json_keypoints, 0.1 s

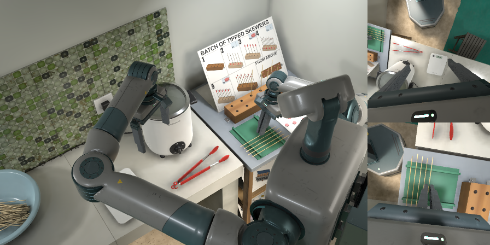R 402 -512 44, 11 23 -97, 90 -43 0, 7. L 577 -38 411, 0 0 -100, 0 100 0, 128. Base. Camera -92 690 1518, 41 -54 -74, -85 -53 -8
{"right": {"points": [388.8, -539.8, 159.8, 389.7, -506.4, 43.8, 414.0, -517.8, 43.8]}, "left": {"points": [577.2, -37.9, 530.8, 576.9, 36.3, 411.0, 577.0, -111.7, 410.7]}, "base": [0.0, 0.0, 0.000]}

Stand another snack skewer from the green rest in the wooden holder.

{"right": {"points": [388.6, -540.6, 159.1, 388.9, -505.8, 43.4, 414.5, -517.9, 43.2]}, "base": [-0.1, -0.1, 0.001]}
